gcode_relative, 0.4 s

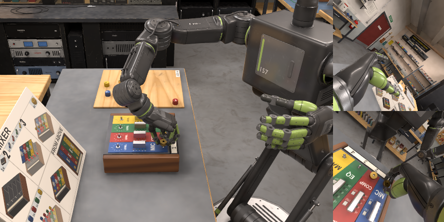R 463 -103 98, -1 0 -100, -88 47 1, 17, tips 15 30 124, 24 62 125, 6 62 125, -10 43 56, -22 42 51. L 469 256 419, 63 -77 9, -76 -64 -13, 96, tips 15 12 123, 21 -106 124, 4 -106 125, -13 -107 122, -28 -104 102. Base. Camera 951 600 782, -48 -68 -55, -82 57 2

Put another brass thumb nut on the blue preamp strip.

T1 G91 G1 X-0.4 Y0.7 Z-5.3 A-0.6 B-0.2 C-17.4 S2.3
T2 G91 G1 X0.0 Y0.8 Z-0.2
